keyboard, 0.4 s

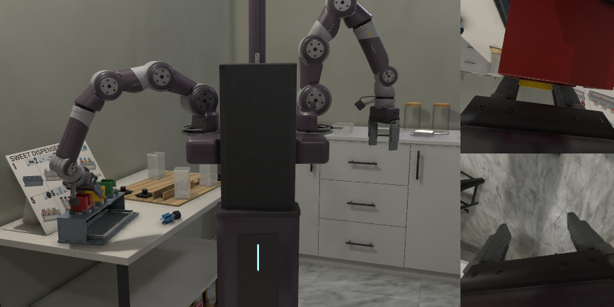R 501 294 1688, 0 100 0, -37 0 93, 94. L -477 456 1714, 14 60 78, -98 -1 18, 51. Base. Camera 592, 0 19 98, 100 1 0

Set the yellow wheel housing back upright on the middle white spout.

R> a1 L> r4 w2 x11
